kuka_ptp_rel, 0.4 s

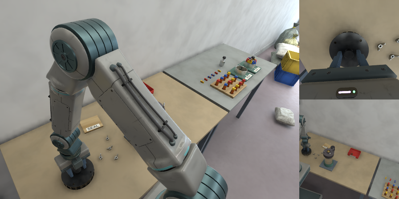R joints -8 44 6 121 -14 15 30, 466 93 822, -1 0 -100, -8 -100 0, 44. Torso joints 579. Base. Camera 65 210 1529, 45 -61 -65, -75 -66 10

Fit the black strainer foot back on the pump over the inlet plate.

PTP_REL {A1 -0.01, A2 -0.16, A3 0.04, A4 -0.02, A5 0.05, A6 0.19, A7 -0.02}
GRIP(0.0)
